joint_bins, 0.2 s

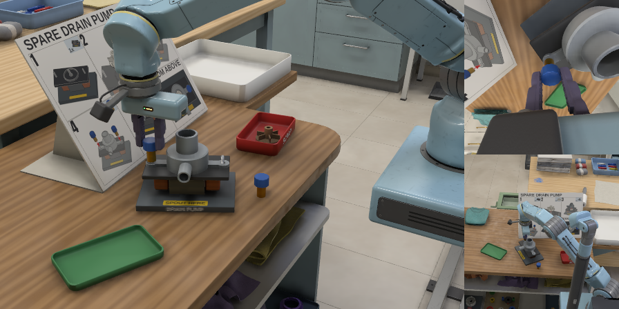R joints -56 52 -27 68 1 77 88, 529 432 108, 0 -1 -100, -99 -16 0, 25. Torso joints 507. Camera -48 1151 547, 43 -78 -46, -87 -49 1

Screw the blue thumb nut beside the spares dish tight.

115 132 100 133 149 132 194 1 127
